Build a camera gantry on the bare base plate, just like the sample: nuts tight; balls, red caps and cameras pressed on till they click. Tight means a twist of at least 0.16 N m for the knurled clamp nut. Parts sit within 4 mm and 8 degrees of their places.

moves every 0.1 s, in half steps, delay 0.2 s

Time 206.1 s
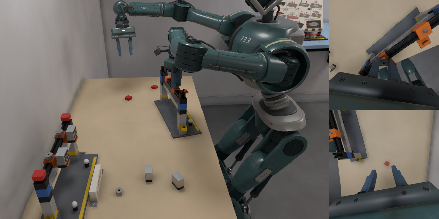C530 R450623587507596474404500473043e518578621 L509637528500600499577501564023e515576455

L500500500499620502500
L500500500498620499500
L500500500498620499500
L500500500500622500500
L500500500500622500500e500506497
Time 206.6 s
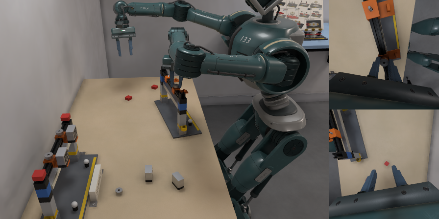C530 R450623587507596474404500473043e518578621 L509637528499600499595500469023e515580455

L500500500500620500500
L500500500500620500500
L500500500500620500500
L500500500500620500500
L500500500500620500500
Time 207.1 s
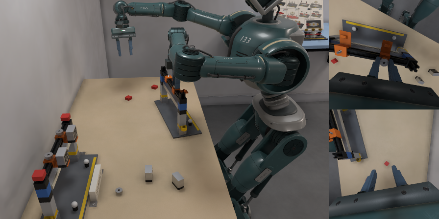C530 R450623587507596474404500473043e518578621 L509637528499600499502499400023e515583454

L500500500500620500500
L500500500500622500500
L500500500500614500500
L502500501500570500500
L502500501500526500500
